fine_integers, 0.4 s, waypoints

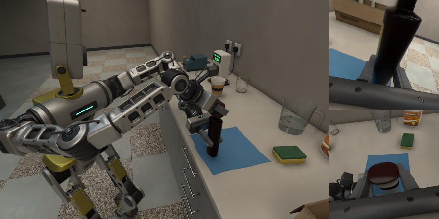R 564 212 229, 40 68 -62, 86 -51 0, 53. L 571 202 92, 83 -50 -26, -51 -86 0, 34. Camera 730 -335 550, -50 70 -51, 83 56 -4
56438,21158,22857,-21624,-12350,-10538,5331,57059,20225,9202,21836,-6017,16737,3368

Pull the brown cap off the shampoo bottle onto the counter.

56467,21067,26467,-21634,-12351,-10548,4370,57049,20225,9271,21829,-6014,16751,2350
